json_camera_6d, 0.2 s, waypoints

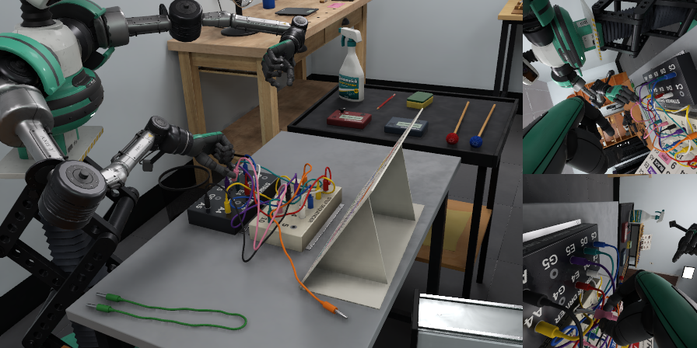R -70 -5 1364, 77 63 5, 31 -44 84, 1, tips 14 35 124, 17 58 125, 7 45 63, -10 43 56, -22 42 50. L 58 -248 1506, 27 77 -58, 96 -17 21, 8, tips 15 -30 124, 15 -63 125, 6 -43 74, -10 -40 66, -22 -39 59. Base. Camera 1550, -7 -89 -46
{"right": {"position": [-0.070, -0.005, 1.364], "rotation": [-0.556, 0.636, 0.535, 0.308, -0.441, 0.843], "gripper": 0.001, "thumb": [0.014, 0.035, 0.124], "index": [0.017, 0.058, 0.125], "middle": [0.007, 0.045, 0.063], "ring": [-0.010, 0.043, 0.056], "little": [-0.022, 0.042, 0.050]}, "left": {"position": [0.058, -0.248, 1.506], "rotation": [-0.064, 0.617, 0.785, 0.962, -0.172, 0.214], "gripper": 0.008, "thumb": [0.015, -0.030, 0.124], "index": [0.015, -0.063, 0.125], "middle": [0.006, -0.043, 0.074], "ring": [-0.010, -0.040, 0.066], "little": [-0.022, -0.039, 0.059]}, "base": [0.000, 0.000, 0.000]}

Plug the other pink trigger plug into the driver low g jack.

{"right": {"position": [-0.070, -0.005, 1.364], "rotation": [-0.562, 0.631, 0.534, 0.306, -0.442, 0.843], "gripper": 0.000, "thumb": [0.016, 0.049, 0.120], "index": [0.019, 0.044, 0.120], "middle": [0.007, 0.045, 0.063], "ring": [-0.010, 0.043, 0.056], "little": [-0.021, 0.041, 0.051]}, "left": {"position": [0.057, -0.248, 1.505], "rotation": [-0.068, 0.621, 0.781, 0.960, -0.172, 0.220], "gripper": 0.009, "thumb": [0.015, -0.029, 0.125], "index": [0.015, -0.063, 0.126], "middle": [0.006, -0.043, 0.074], "ring": [-0.010, -0.041, 0.064], "little": [-0.021, -0.040, 0.059]}, "base": [0.000, 0.001, 0.000]}
